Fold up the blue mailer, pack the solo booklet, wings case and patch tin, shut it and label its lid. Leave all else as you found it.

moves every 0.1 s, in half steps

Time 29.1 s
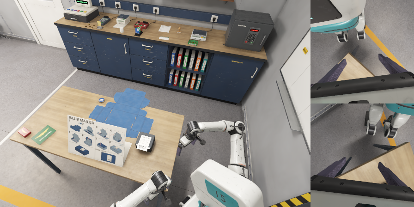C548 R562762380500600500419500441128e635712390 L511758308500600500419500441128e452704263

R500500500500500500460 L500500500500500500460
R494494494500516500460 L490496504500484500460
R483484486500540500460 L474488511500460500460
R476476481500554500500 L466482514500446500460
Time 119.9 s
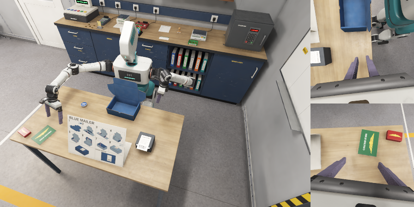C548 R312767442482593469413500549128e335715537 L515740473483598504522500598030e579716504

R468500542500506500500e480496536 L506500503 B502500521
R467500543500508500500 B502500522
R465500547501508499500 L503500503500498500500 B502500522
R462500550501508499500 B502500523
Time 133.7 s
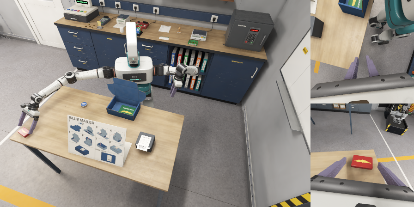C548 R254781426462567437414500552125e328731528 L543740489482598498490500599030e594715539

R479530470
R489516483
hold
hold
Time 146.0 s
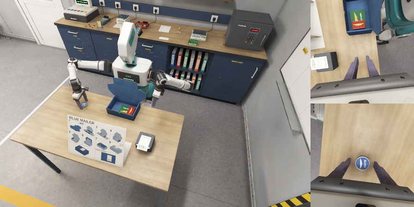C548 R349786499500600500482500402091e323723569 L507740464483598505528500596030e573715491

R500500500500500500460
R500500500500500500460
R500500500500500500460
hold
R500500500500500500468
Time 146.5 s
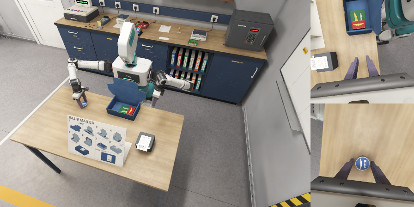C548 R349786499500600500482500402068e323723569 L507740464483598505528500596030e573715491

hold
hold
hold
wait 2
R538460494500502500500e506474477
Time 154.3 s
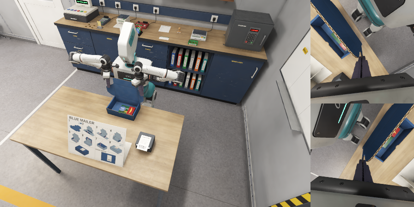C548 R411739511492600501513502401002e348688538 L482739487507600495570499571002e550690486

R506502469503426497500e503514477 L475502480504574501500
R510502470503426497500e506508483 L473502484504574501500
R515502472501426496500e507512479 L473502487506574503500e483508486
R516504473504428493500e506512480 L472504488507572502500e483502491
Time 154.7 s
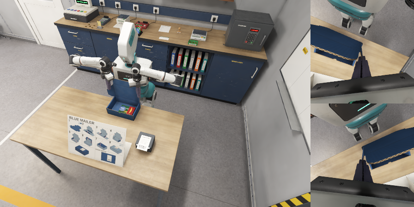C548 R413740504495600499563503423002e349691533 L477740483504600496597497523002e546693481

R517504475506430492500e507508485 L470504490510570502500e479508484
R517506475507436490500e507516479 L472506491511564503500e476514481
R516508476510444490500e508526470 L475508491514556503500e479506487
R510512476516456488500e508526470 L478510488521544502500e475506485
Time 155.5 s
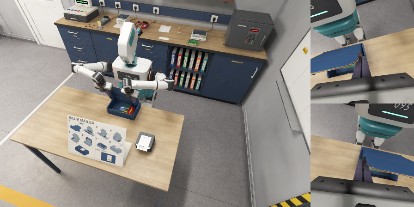C548 R416746492511595530597497476002e354699521 L467746475509595530592503461002e532698473

R488538470540506489500e529524464 L492536469540494484500e438508485
R492524483523504495500e519512479 L496522482523496489500e461506491
R497508494507502499500e506502494
hold
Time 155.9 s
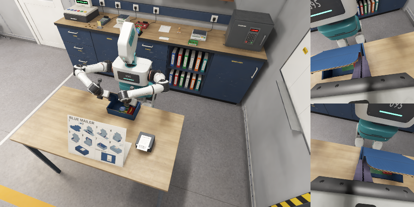C548 R414751488516586548596497473002e358703515 L466751471515587548593503464002e523699471

hold
L500498497500500500514
Le494490506
L500496497
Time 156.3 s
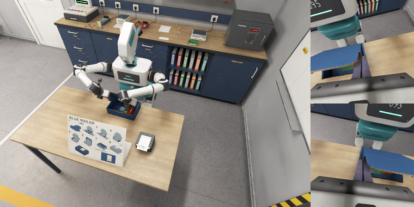C548 R414751488516587547596497472002e358703516 L466751470515587548593503464002e523698471

R500502500500500500500 L499490496500498503500e498486507
L496476484501490516500e521488507
L498464474501480530500
L519466468498474544500
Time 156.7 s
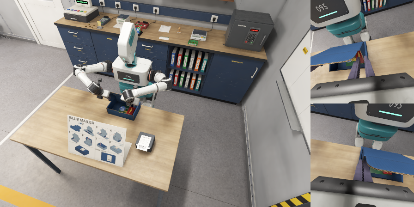C548 R414751488516587547596497472002e358703516 L466745466497588548595518473016e528696473

L539472468498470549518
L533476479518460530500
L516476493545454506500
L504478499561452494500e507522493
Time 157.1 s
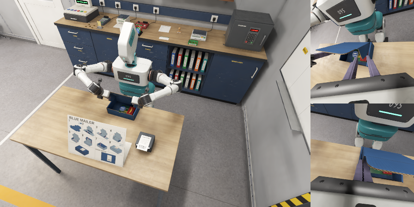C548 R414751488516587547596497472002e359703516 L472740463468577555593536503034e547703476

L506476500562452493500
L507474502561452494500
L507476502561452494500
L506476500562452495500
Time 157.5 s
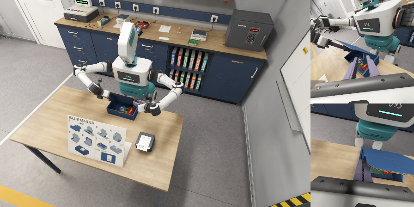C548 R414751488516586548596497472002e359703516 L473735463448550570585519550034e552709476

L506476500562452495500e558528528
L503478503561452494500e564524538
L499480504559452495500e570530546
L493484507559452495500e573532558
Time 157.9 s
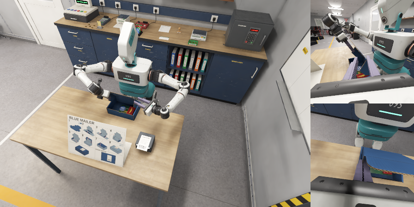C548 R414751488516586548596497472002e358703516 L473729464422517560557481580034e566716484

L486488511561450494500e572536566
L480490514561450494500e569536575
L474494514557454495500
L453498520535472496500
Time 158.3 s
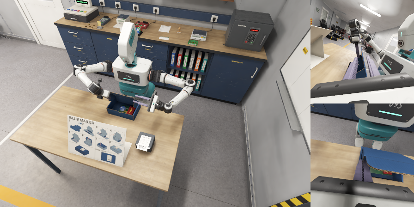C548 R414751488516586548596497472002e359703516 L468728467406500533527444578034e581723499

L436500523
L450502515
L479502507499500501466
hold
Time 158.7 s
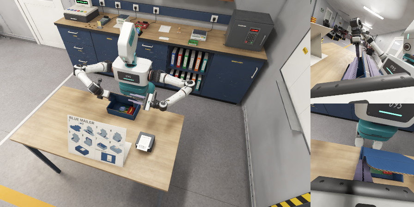C548 R414751488516586548596497472002e359703516 L459728470405500532526442578034e580723498

hold
hold
hold
hold
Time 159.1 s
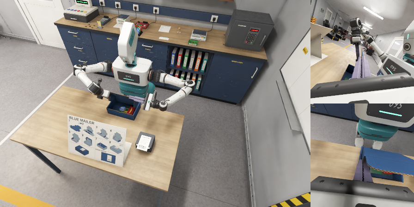C548 R414751488516586548596497472002e359703516 L459728470405500532526443578002e580723498

hold
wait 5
R499500499499500499514
R500498497 L500502497501500499500
R499496496 L499502496507500496500
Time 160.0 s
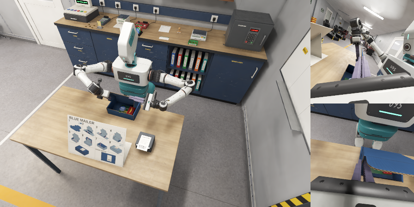C548 R414750488517587547596497472016e359703516 L459728470405500532526442577002e580723498

R497492494499502499500 L499506493516500493500
R493478487492510489500 L497510491531500489500
R485464479482518476500 L496516487546500484500
R466466485469524466500 L496520487556500480500
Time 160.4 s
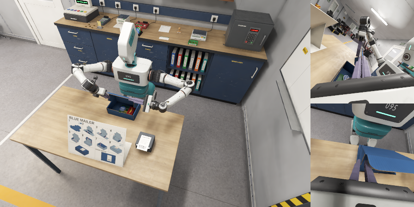C548 R411745485531588537592482464016e354703519 L459730467405500532520422559002e578722496

R451472498464532465500 L496522487563500478500
R456466509473548487500e419500606 L494522491563500478500
R474456514489562508500e462472584 L497522494563500478500e494504491
R484452515498568518500e485460565 L501524496563500478500e496508493
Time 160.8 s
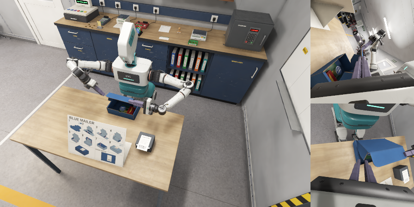C548 R404738486544589509575469442016e337702540 L458734465405500532508403522002e577722494

R483456514501570521540e495458555 L500526497564500477500e497504494
R491460511500572520540e505454545 L499524499564500477500e499506496
R508466511500572520540e518450533 L500524503563500478500
R542480509500572520540e539436512 L503524506563500478500
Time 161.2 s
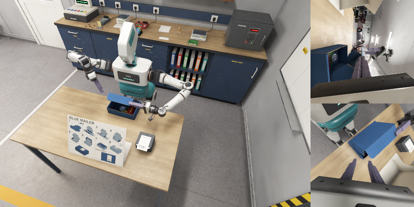C548 R403730489529595488538477410046e338693551 L458740465405499532492403476002e576724493

R578494506498572521540e567420491 L503522509563500478500e504510504
R593504502498572521537e594410479 L504520510558500480500
R596508502500570520500e615410475 L504516510550502482500
R586516497498562516500e619426474 L503508506528502489500e503504503
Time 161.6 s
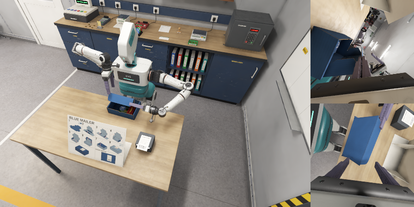C548 R423730490501598478485478404101e357674547 L459744467405500532479425437002e577725494

R574528493498550513500e608450474
R553544485500528506500e574480470 L500502500501500499500
R534558478
R524566474499500499500
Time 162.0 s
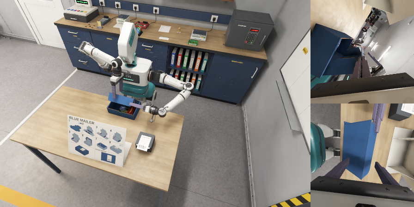C548 R434741486492597478469477408101e375668540 L459744467405500532479426436002e577726494

R522564476499500499483
R513542485
R503520494
hold
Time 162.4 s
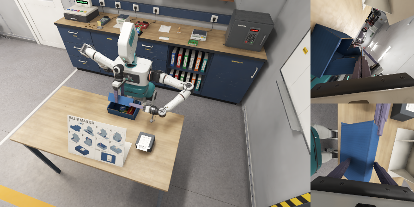C548 R436748484492597478469477408086e377670535 L459744467405500531479426436002e577726494

hold
hold
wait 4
L500498503
hold
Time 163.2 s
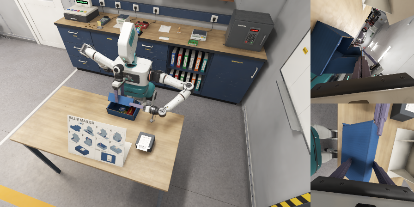C548 R436748484493597478469477408085e377670535 L459744467405500531479426436002e578726494

hold
L499500501
hold
L499500501501502499510
L500500500501502499509
L501498499
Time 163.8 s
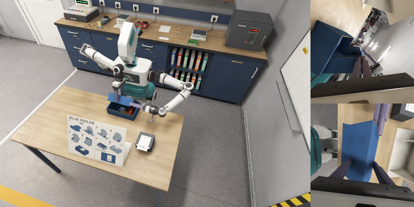C548 R436748483493597478469477408085e377670535 L459744467405500532479426436005e577726494

L503498497
L511500495
L538500485
R500502500500500500492 L568498476500498500519
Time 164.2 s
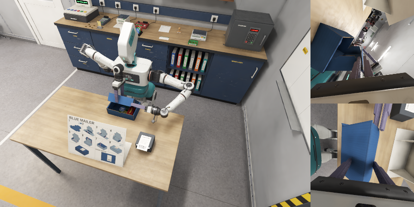C548 R436748483493597478469477408085e377670535 L465744465405500532478427436011e578726496

R501504501507500499500 L587496472
R501508501514500495490 L585496473
R501516501523500492500 L553498483
R500518500527500491490 L519498493
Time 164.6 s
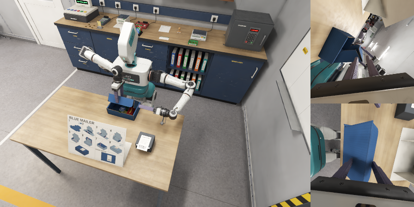C548 R436749483496599487468486406075e376673532 L479743461405500531479427435030e583729502

R500524500530500491489
R499524499530500491500e496532462
R500518500520500492497
hold
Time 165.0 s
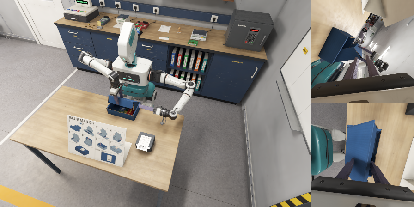C548 R436753483503600506468507405063e375679524 L479743461405500532478427435030e583728502

hold
hold
R500506494506500500505
R499508490511502497500
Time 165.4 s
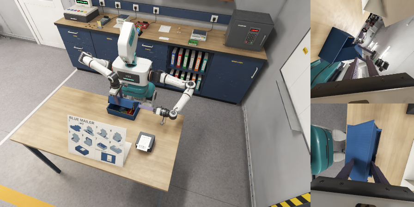C548 R436753482503600509468509406063e375679523 L479743461405500532478427436030e583728502

R499520487523502492500 L500502500
R497528489533500488494
R499532493536500488500
R501532496533500488500
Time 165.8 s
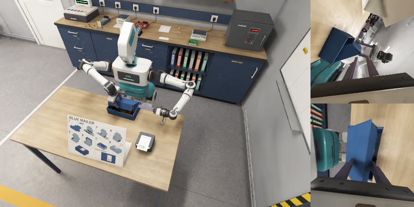C548 R435758480511594531469533411068e376689515 L479743461405500532478427435030e583729502

R500530497524500491500
R499528493513500496497
R496522487489500505508
R497514491481500507500
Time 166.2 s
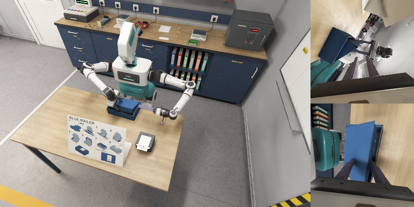C548 R435762478512592536470538413065e377695510 L479743461405500532478427435030e583729502

hold
hold
R500500500500500500500
hold
hold
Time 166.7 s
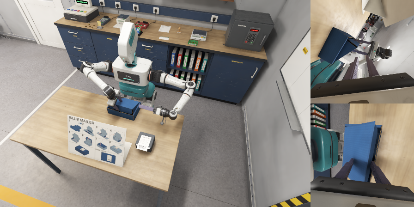C548 R435762478511594533470535411068e376694511 L479743461405500532478427435030e583729502

hold
hold
R497514491464500512500
R496524484432500524500
R497522491427500526500
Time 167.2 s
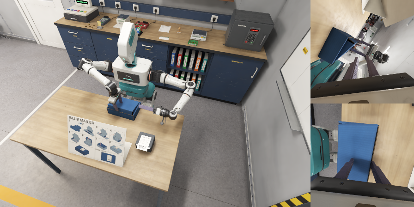C548 R434764477506599516468517407068e375686518 L479743461405500532478427435030e583728502

R499518496439500520500
R500512500464500512500e523454539
R500506500489500505500
hold
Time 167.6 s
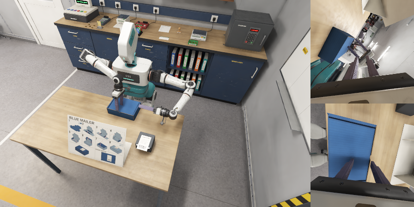C548 R434766476493598479468478408067e378676526 L479743461405500532478427436030e583728502

R499500499500500500500
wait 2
R500502500
hold
R500498500500500500460 L500496500
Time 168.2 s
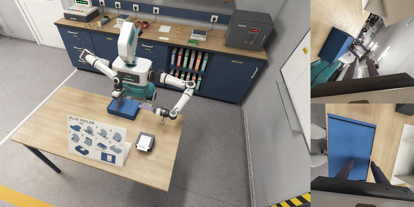C548 R434766476493598479468478408067e378676527 L479743461405500532478427436030e583729502

R491466506500500500460 L500470500
R479430512503500500460 L500442500
R450430529506498497460 L500454503
R420456544511496497460 L500482500
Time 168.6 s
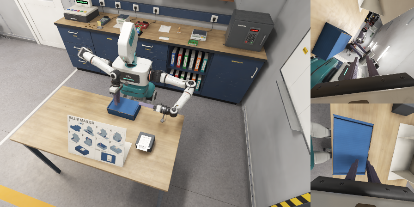C548 R429756479494598481468480407027e371674532 L479735461405500532478427436030e583728503

R406472552514496497500e414512558
R403474555516498496500e417518564
R401474559516498496500e420526564
R400476558514496497500e425532564
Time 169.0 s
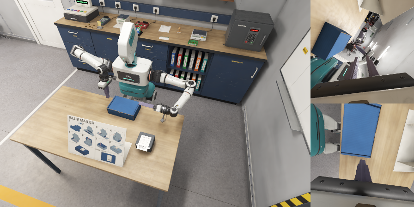C548 R411750489498599489470489405000e352678546 L479734461405500532478427436030e583728503

R401476556514496497500e434536564
R406478555516498499500e445538558
R437486536511498500500e468524536
R476494512
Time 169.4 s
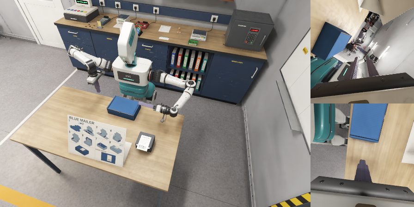C548 R390745501501600499472499404000e340686558 L479734461405500532478427435030e583728503

hold
hold
hold
B500500493
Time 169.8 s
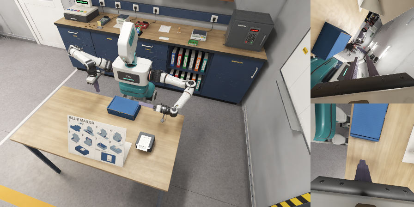C548 R389745502500600500472500404000e340685558 L479734461405500532478427436030e583728503

B500500479
R499500501 L499500501 B500500462
B500500448
R499500501500502500500 L497500500 B500500438
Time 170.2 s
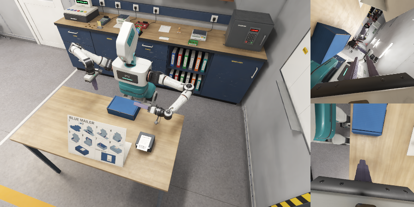C548 R383745509500600500463500407000e340685570 L468734460409500541472427438030e576728491

R499500501 B500500433
B500500431
B500500433
B500500440
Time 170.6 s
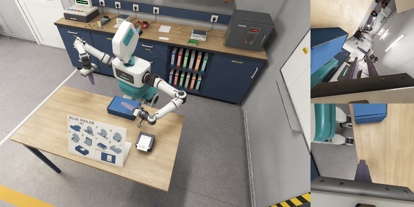C548 R373745525500600500446500416000e342686595 L448734460418500557461427444030e557727468

B500500450
B500500464
R501500499 B500500479
hold
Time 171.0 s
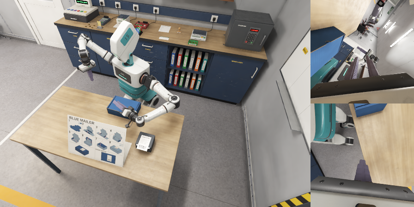C548 R368745538500600500434500424000e346686609 L432734463427500568454427450030e545727458

L503500500
R501500499 L503500500
hold
hold
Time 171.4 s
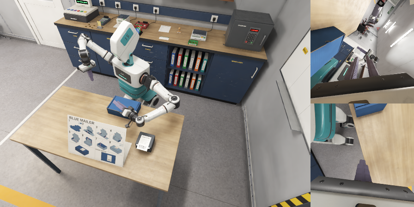C548 R368745537500600500435500424000e346685609 L433734463427500568454427450030e545728458

L509508463493492504500
L521516427486482508500
L531518406481476510500
L536518402481476510500
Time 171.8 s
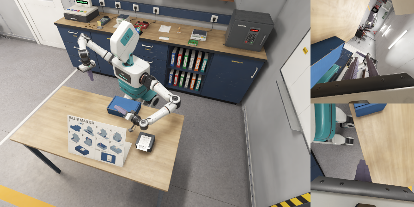C548 R368745537500600500435500424000e346685609 L437737450420502559463420452030e547729460

L543518397480474508500
L550520396477472508500
L560518395477472508500
L565520395477472508500
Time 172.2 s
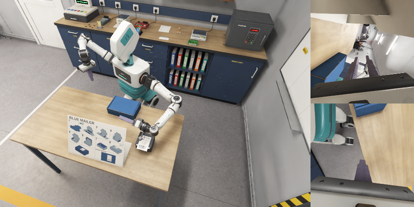C548 R368745537500600500435500424000e346685609 L446741431410505544476412459030e550731462

L575520397476472507500
L581520400476472504500
L588522404476472504500
L592524408476472504500
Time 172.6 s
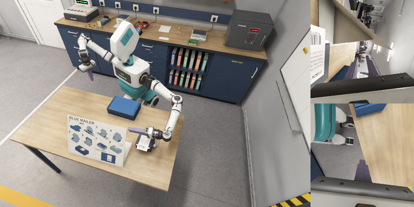C548 R368745537500600500434500424000e346685609 L463745408403507523487405472030e552732464

L596524415477472502500
L598524422479474501500
L599526430479476501500
L594528437480476500500
